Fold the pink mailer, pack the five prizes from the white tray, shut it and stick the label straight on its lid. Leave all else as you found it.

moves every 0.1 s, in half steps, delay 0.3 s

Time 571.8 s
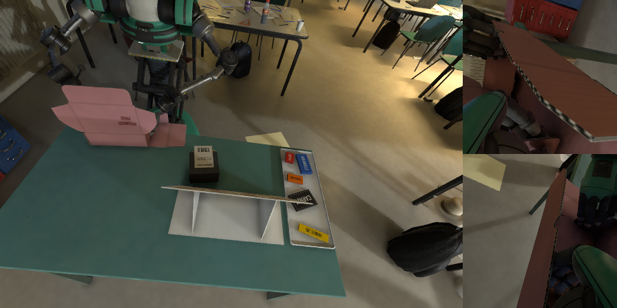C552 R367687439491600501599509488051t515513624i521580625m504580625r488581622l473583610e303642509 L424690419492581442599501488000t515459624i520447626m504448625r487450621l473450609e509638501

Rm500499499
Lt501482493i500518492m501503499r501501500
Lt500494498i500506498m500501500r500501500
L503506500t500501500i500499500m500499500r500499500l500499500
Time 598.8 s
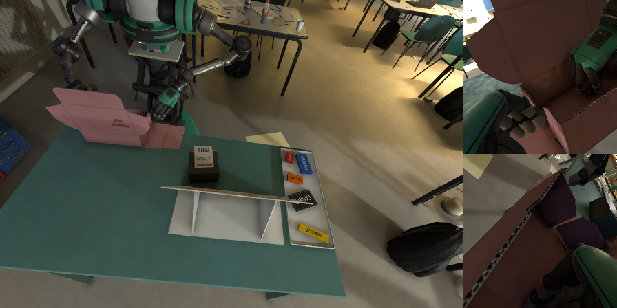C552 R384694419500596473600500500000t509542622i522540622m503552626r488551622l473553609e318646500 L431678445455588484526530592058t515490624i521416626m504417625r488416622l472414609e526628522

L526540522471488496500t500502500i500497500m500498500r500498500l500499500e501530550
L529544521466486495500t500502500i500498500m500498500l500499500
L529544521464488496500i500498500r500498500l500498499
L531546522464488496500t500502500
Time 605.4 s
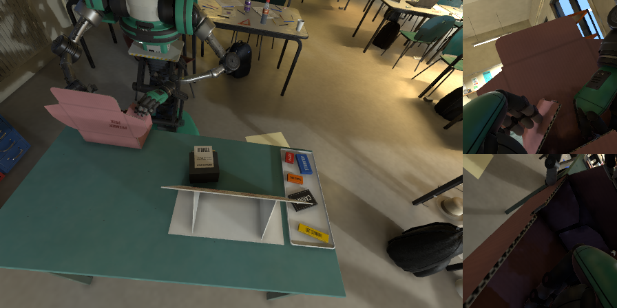C552 R384694419500596473600500500000t509542622i521539621m503552626r488551622l473553609e318646501 L415673436453568444517569570066t515491625i520411626m504410625r487412622l473411609e513652527

L486506495514530481500t500502500i501500500r500499500l500499500
Rt500501500 L488504496513532482500l500499500
L489506495517526483500t500499500m500501500
L491510491523516479500t500494500i500503500m501503500
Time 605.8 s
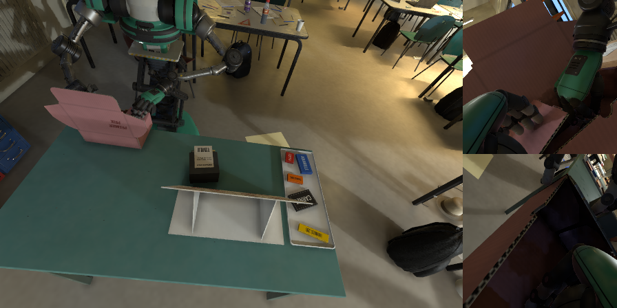C552 R384694419500596473600500500000t509542622i521539621m503552626r488551622l473553609e318646501 L413675435461582459538555574068t515494625i521411626m504411625r487411622l472409609e516642515

L493512490525508476500t501487500i499506500m501504500r500501500l500502501
L493514492526502474500t501480498i499510500m500506500
L495516494524498470500t500490499i500505500m500504500r500507500l500506501e471470452
L496516495521498468500t500492499i500504500m500506500r500508500l500508500
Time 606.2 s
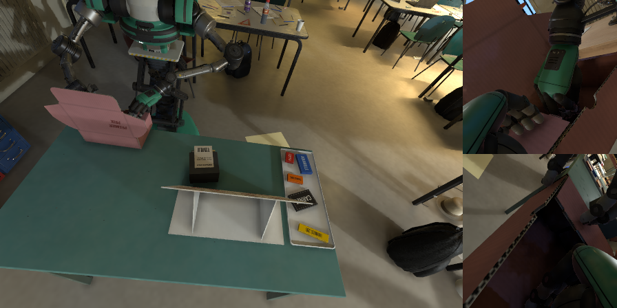C552 R384694419500596473600500500000t509542622i521539621m503552626r488551622l473553609e318646501 L411677435468591476557539572064t515492625i521413626m504412625r487411622l472409609e516631505

L496514492516496465500t499495500i500501500l500505500
L495516496511496464500t499499500i500498500m500501500r500505500l500499500
L497516498507496463500t498504500i500496500m500498500r500502500l500496500
L498518496507496463500t498505500i500495500m500497500r500501500
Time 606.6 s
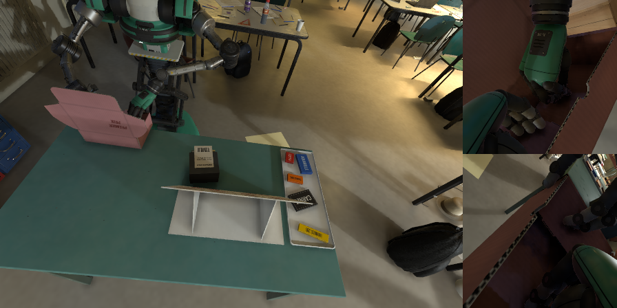C552 R384694419500596473600500500000t509542622i521539621m503552626r488551622l473553609e318646501 L411680435488599490562516577051t517485624i521420626m504417625r487413622l472417610e510625495

L502514501513498472500t498507500i500496500m500496500r500499500l500497500
L505508511524504490500
L511506515528510506500t500504500i500497500m500497500r500499500l501498500
L516504509526516509500l501499500
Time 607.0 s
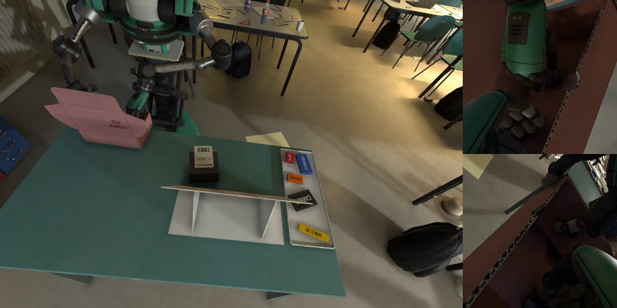C552 R384694419500596473600500500000t509542622i521539621m503552626r488551622l473553609e318646501 L411682435514599495562496579058t515489625i521416626m504416625r488414621l472414609e501624487

Rm500498499 L519502504517524507500t500503500i500497500m500497500r500500501l500497499
L523502499508532503500
L522502496503536502500i500498500l500498499
L521504491502536501500e508492503
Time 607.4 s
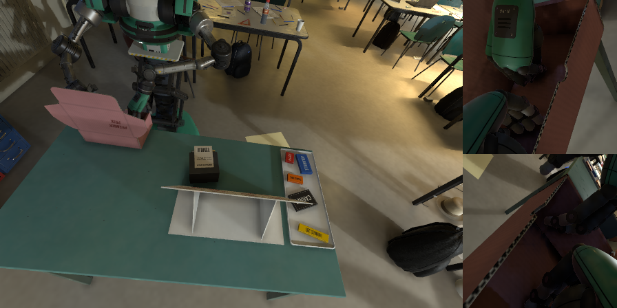C552 R384694419500596473600500500000t509542622i521539621m503552626r488551622l473553609e318646501 L414683438513599510569483570066t515494625i521413626m504413625r488410621l473410609e500623486

L519504487500536500500r500504500
L517504483500536500500l499498499
L516504482500536503500i500499500r499499500l499498500
L514506481500536503500t501494500i500502500m500502500r499500500
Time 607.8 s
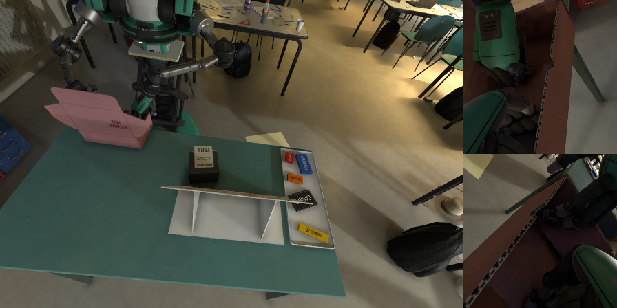C552 R384694419500596473600500500000t509542622i521539621m503552626r488551622l473553609e318646500 L418683438514599508585483550070t515496625i521411626m504411625r488408622l474410609e503621488

L511506481499534504500t501493500i500503500l499499500
L509506481499532504500m500503500r499500500l499501500
L507508483499528504500t500495500i500503500m500505500r500501500
L505508484498524506500t500496500i500504500l500501500
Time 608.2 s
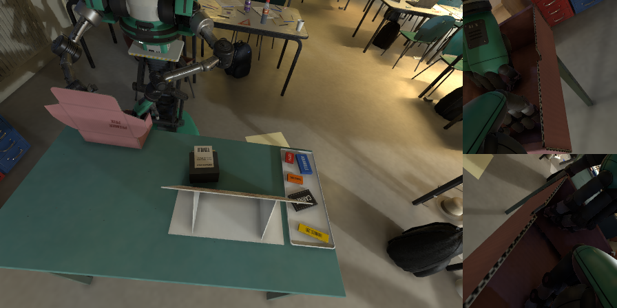C552 R384694419500596473600500500000t509542622i521539621m503552626r488551622l473553609e318646500 L421683435515599504596485525067t515493625i521412626m504411625r488408622l473409609e503622488

L502508484500520507500t500496500m499506500l500501500
L502508484501518506500t500496500i500504500m499505500l500502500
L502506487500514503500i500504500m499505500
Lt500497500i500505500m500505500l500501500
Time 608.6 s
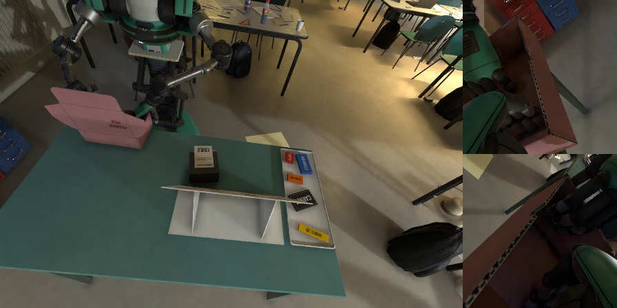C552 R384694419500596473600500500000t509542622i521539621m503552626r488551622l473553609e318646500 L421684432511599501599489505057t516487625i521415626m505413625r488409622l472411609e501624487

Lt500497500i500505500m500505500l500501500
Lt500497499m500505499l500502500
Lt499504500i500502500m500502500r500510500l500504500
Lm500502500
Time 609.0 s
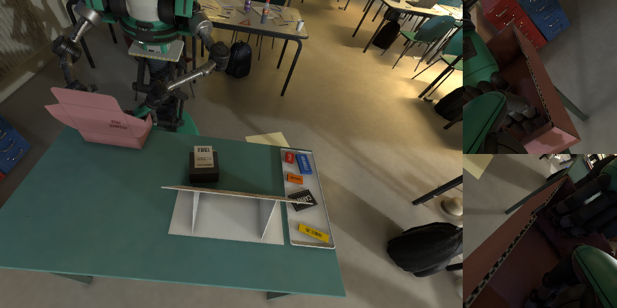C552 R384694419500596473600500500000t509542622i521539621m503552626r488551622l473553609e318646500 L421685431509600500600492497050t516483625i521418626m504417625r488409622l473413609e498625486

Li500501499
L500504493496500502500t500497500m500501500r500501500l500505500
R498524503 L500506490489502505500t500491499i500504500m500502500r500505500
L499506487485504507500r500506500
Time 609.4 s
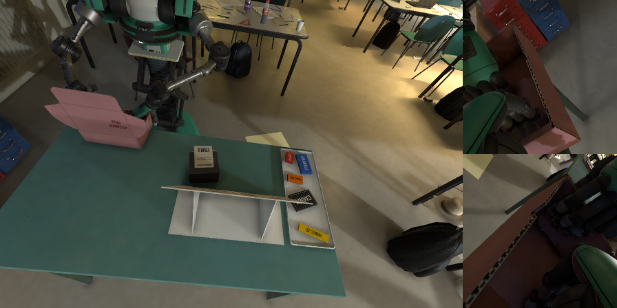C552 R384694419500596473600500500000t509542622i521539621m503552626r488551622l473553609e318646500 L421685431509600500600491497052t515485625i521419626m504418625r488418622l473417609e498625486

L499506484482504507500t500494499i499504500m500503500r500506500l500502500
L497508483482504507500t500496500i499505500m500503500r500501500l500503500e511502508
L499510484484504508500t500497500m500503500r500501500l500503500e511502508
L499508484482504507500t500497500i500505500m500503500r500501500l500503500
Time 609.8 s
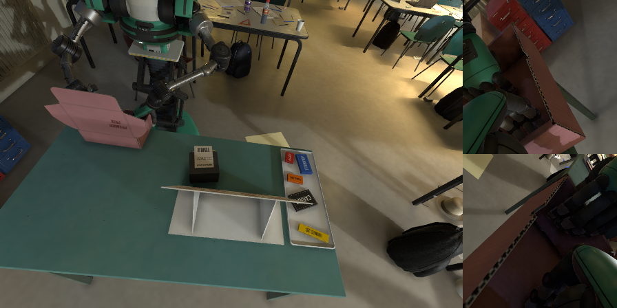C552 R384694419500596473600500500000t509542622i521539621m503551626r488551622l473553609e318646500 L421685429505600493600495495043t515478624i522420626m504419625r488422622l473422609e500626487

L499508482478504504500t500497499i500506499m500503499l500503500
L498508479472502502500t500497499m500503499
L499508477468502499500i500505500m500503500r500501500l500502500
Ri506513505 L499508477465502497500t500499500i500504500
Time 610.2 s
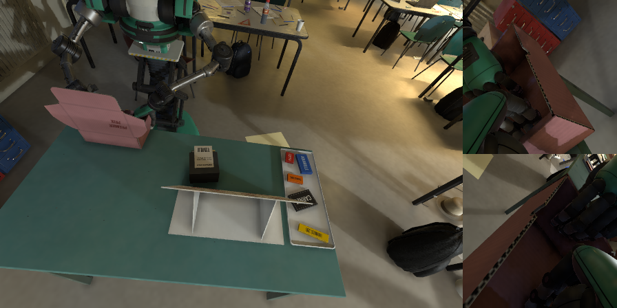C552 R384694419500596473600500500000t509542622i521539621m503551626r488551622l473553609e318646500 L420686426499598480600499492036t515474624i521423626m504423625r488424622l473425609e502626488

Rm501499500 L499508477465500497500t500498500i500505499r500501500l500501500
L499508477465500497500t500496500i499506499m500502500r500502500l500502500
R496526505t501500499 L499508477464502498500t500495499i499506499m500502499
L500508480471502499500t500495499i500507499m500503499r500502499l500502500
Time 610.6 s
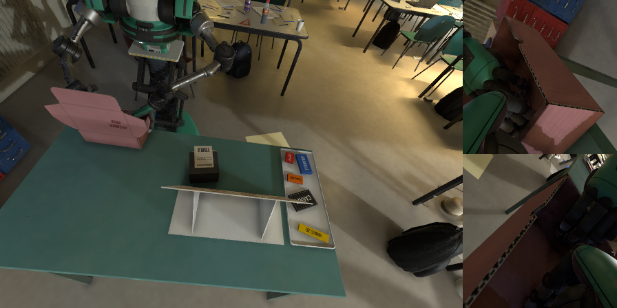C552 R384694419500596473600500500000t509542622i521539621m503551626r488551622l473553609e318646500 L419687421499591458600496491031t515472623i521425625m504426625r488425622l473427609e504627490

L501506488484500498500t501495499i500507499m500503500r500502499l500502500
Rt500501500 Lt501495499i500508499
Lt500494499i499509499m500502500
Lm500502500l499502500
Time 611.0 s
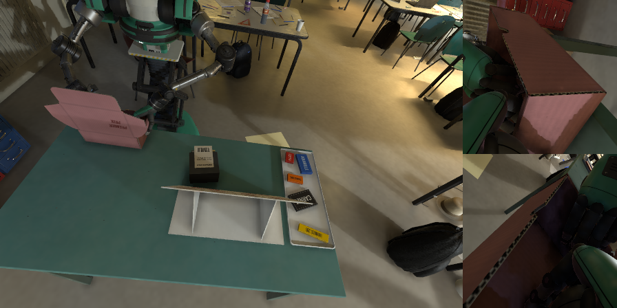C552 R384694419500596473600500499000t509541622i521539621m503552626r488551622l473553609e318646501 L419687417500580440599494491024t515467622i521427625m504428624r488427622l473429609e506629493

L505506496500500500500t500491497i500510498m500503499r500501500
L508512496496500502500t501490497i500511498l500501500
L510512497495500506500t501488496i500513498m500504499l500501500
L512510497499500509500t501488496r500501500
L511508495503500510500t502487496i499515497m500505499
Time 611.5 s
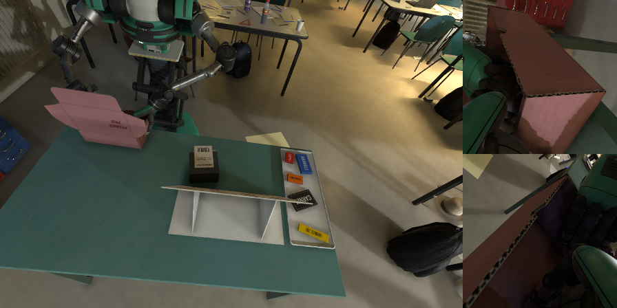C552 R384694419500596473600500500000t509541622i521539621m503551626r488551622l473553609e318646500 L419687417500578438599494491021t516465623i521428625m504431625r488428621l472432609e506629493

L511504495505498511500t502487495i499516496r500501500
L512502494506498512500i499517496m500506498r500501500
L512500494506498512500t503487495m500507498r500502500e508496506
L512498494503500512500t503486495i500518495m500508497e508494506
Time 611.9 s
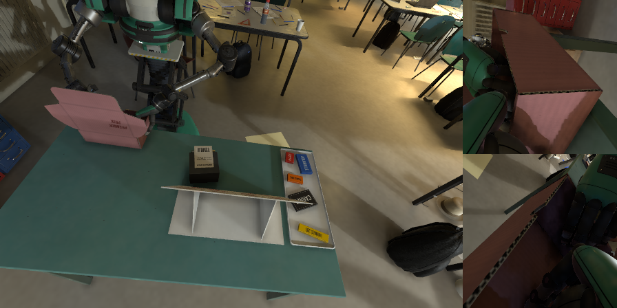C552 R384694419500596473600500499000t509541622i521539621m503552626r488551622l473553609e318646501 L419688417494577436600500491019t515463622i521428626m504430625r488429621l472433609e508630495

L512496494503500512500i499519495m500509497r500502500
Rm500498500 L511494495503498510500t504485494i499520495m500510497r500502500
L509494494502498507500t504484493i499521494m500511496r500503500l500502500
R495526504 Lt504483493i499520494m500511496r500503499
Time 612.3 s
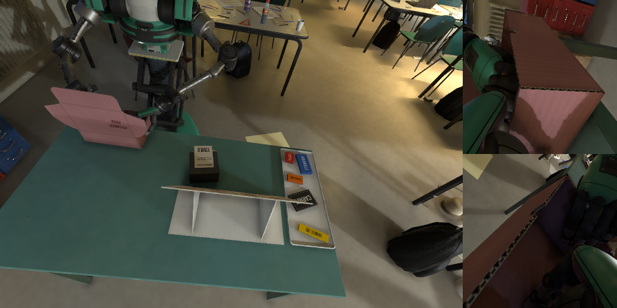C552 R384694419500596473600499500000t509541622i521539621m503552626r488551622l473553609e318646501 L420688417488578439599508491018t514462622i521428626m504429626r488431621l472433609e509629496

Lt503482492m500510496r500504499l500503500
Lm500509497l500502500
Lt503483492r500502500l501503500
Ri505513505 Li500511497
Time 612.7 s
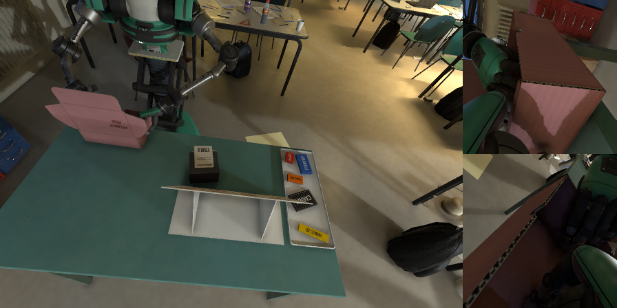C552 R384694419500596473600499500000t509541622i521539621m503551626r488551622l473553609e318646501 L420687417484578440599514491011t516459621i521434625m504433624r488433621l472433609e510630497

Lt502483493m501506499
Li499512496r500502500l499504499
Lt502482492m500507498
Rt501501500i505512505m501498499 Lt502481491i499513495m500508497
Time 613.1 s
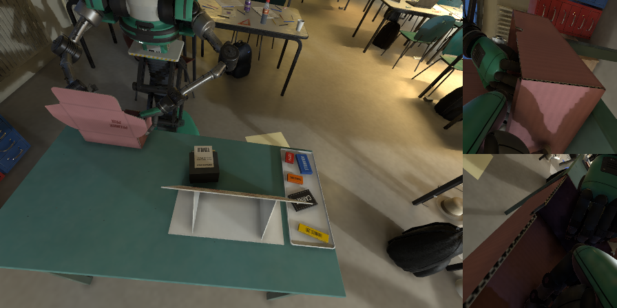C552 R384694419500596473600499500000t509541622i521539621m503551626r488551622l473553609e318646501 L421687416484578440599514491005t516457621i521439624m504437624r488434621l473433609e510630497

Lt501489496i500507498m500504499l500502500
Lt500499500i501501500m501500500r500500499l501500500
L500500497500498497500t500501500i500499500m500499500r500499500
L498510496497498488500
L497518498494500478500t500499499l499500500
L496524499494500474500r500501500
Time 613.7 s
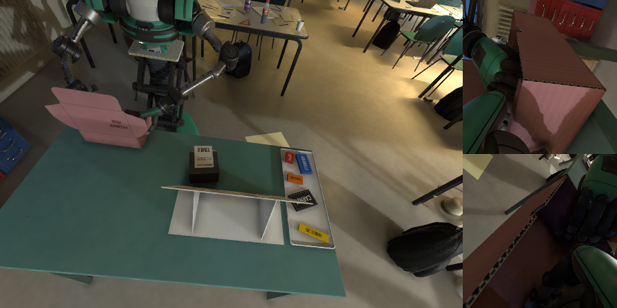C552 R384694419500596473600500500000t509541622i521539621m504551626r488551622l473553609e318646501 L421687416484578440599513491006t516458622i521438625m505436625r488434621l473433609e510630497

L496520499495498479500i500502500m500501500r500502500l500501500
L498516499498498489500r500503500l500501500
L501514498499500494500t499509503i500498501m500503501l500504500
Lm500504501r499504501l499505500
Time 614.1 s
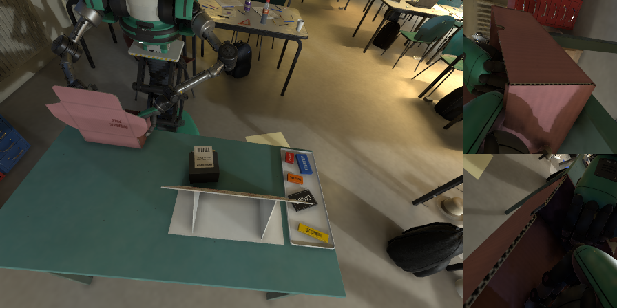C552 R384694419500596473600500500000t509541622i521539621m504551626r488551622l473553609e318646500 L421689416494577436600500491008t516459622i521436625m504435625r488434621l473433609e508628495

Lt499507502i501500500m500499500r499505501
Lt501495499i500505499m500500499r500504500
Rm500499500 Lt502482494i500510497m500503498r501504499l500501500
Rt501501499 Lt503473488i499515495m500508497r501505498l500501500
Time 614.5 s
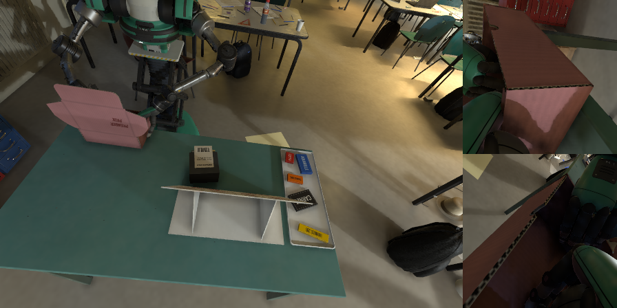C552 R384694419500596473600500500000t509541622i521539621m504551626r488551622l473553609e318646500 L420690416499577436600495492015t515466624i521435626m504438626r487438622l472437609e507628494

Lt503477489i499515495
Li499515495r500505498l500501500
L502510497499500502500m500507498l500502500
L507506498502500511500t502478489i499515494
L511498495505500521500i499515494m500507497
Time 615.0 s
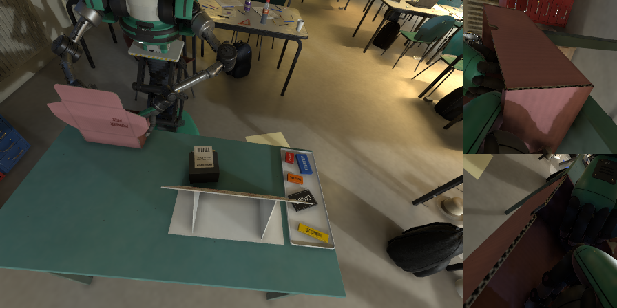C552 R384694419500596473600500500000t509541622i521539621m504551626r488551622l473553609e318646500 L420690416499577436600495492004t516458622i521439625m504439624r488440622l472439609e507628494

L515492496506500526500t503477489l501502500
L519488494503500530500
L518486493501500523500
Rt501500500m500498499 Lt503475488i500513495l499506499
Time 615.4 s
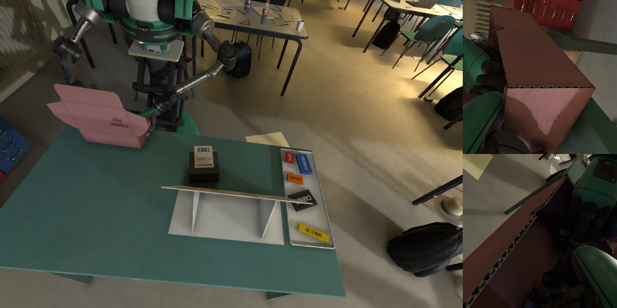C552 R384694419501596473600499500000t509541621i521539621m504551626r488551622l473553609e318646501 L420690417493578438600502491004t515459622i520440625m504439625r487439622l472439609e508628495

hold
Rt500501500
hold
Ri503508503
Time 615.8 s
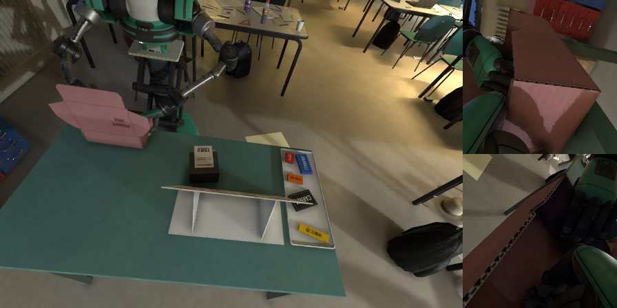C552 R385694419501596473600499500000t509541621i522543623m503552626r488551622l472553609e318646500 L422689417484579441599514491004t516460623i521441624m504439625r487438622l473437610e510630497

Rm500498499
hold
L505490494496498505500t502477489i499511496m501506497l497506499
L502498494494498495500t501482492i499508497m501505498
Ri502507503 L499508494492498484500t501486494i499506498m500504499r501505498e495478484
Rt500502500 L496518495492498477500t500488495i500505498m500503499
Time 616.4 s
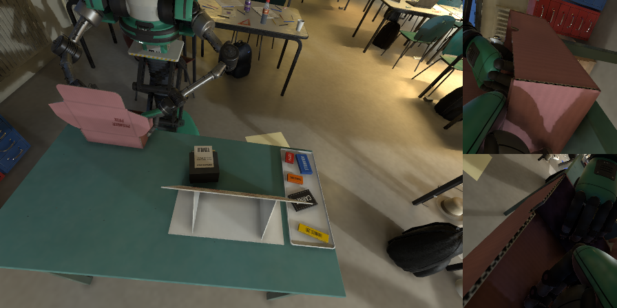C552 R385694419501596473600499500000t509541622i522543623m503551626r488551622l473553609e318646500 L422689417484579441599514491004t516460623i521441624m504440625r487438622l473437610e510630497

L495526496492498477500t500490497i500505499r500503499l498504499
L496526495495498484500t500491497i500504499m500502499l499502499
Lt500492497m500501500r500501500
L501526496m500502500l501500500
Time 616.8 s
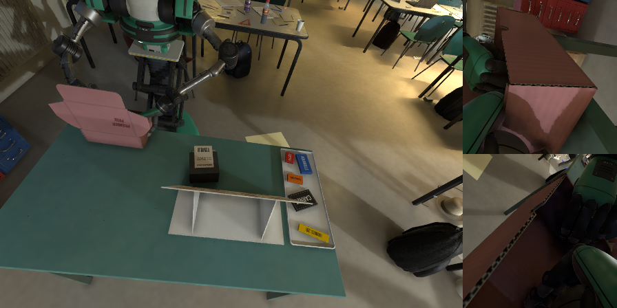C552 R385694420501596473600499500000t509541622i522542623m503551626r488551622l473553609e318646500 L422690417493578438600502491005t516460623i521441625m504440625r488440622l472440610e509626494

L501528496t501492498l501501500
L501532496t501492498
Ri502507503 L501534496t501494498i500503499m500501499
L504536495t500497499i500501500m500500499l500499500
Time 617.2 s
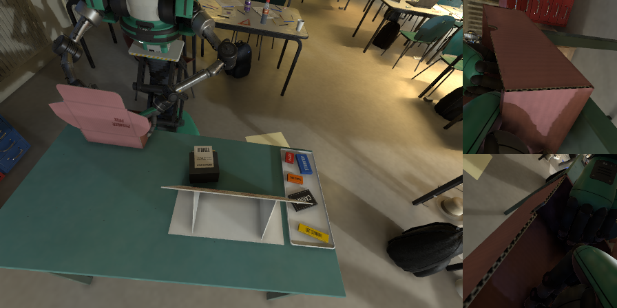C552 R385694420501596473600499500000t509541622i522542623m503551626r488551622l473553609e318646500 L421690417498577436600495492005t515461623i521441625m504440625r487441621l471442609e508626493

L504540495t500499499i500499500m500499500
hold
Lm500500501r500499500
Li500501500
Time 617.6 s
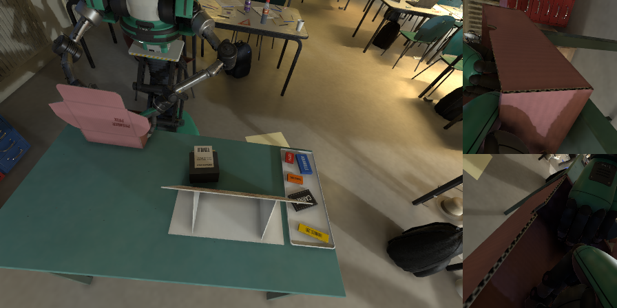C552 R385694420501596473600499500000t509541622i521542623m503551626r488551622l472553609e318646500 L421691417498577437600496492006t514463624i521442624m504441624r488441621l472442609e507626493

hold
Lt502495499
Ri501506502
Lt502494499
Lt503493499
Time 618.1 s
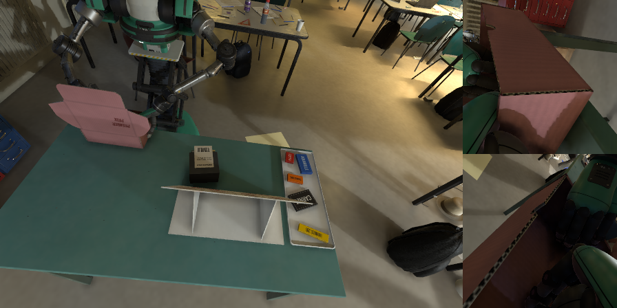C552 R385694420501596473600499500000t509541622i521542623m503551626r488551622l472553609e318646500 L421691417499578438600495492008t514465624i521442625m504441625r488440621l472441609e507627492

R491526499 Lt502500500i500499501m500501500r500501500l500498500
R488516496503508502500 L504530495t502498499i500499500r500505500l500502500
R485502494503514502500 L504524495t501494498i500501499
R485494487499516502500 L502518497t501490497i500502499m500501499
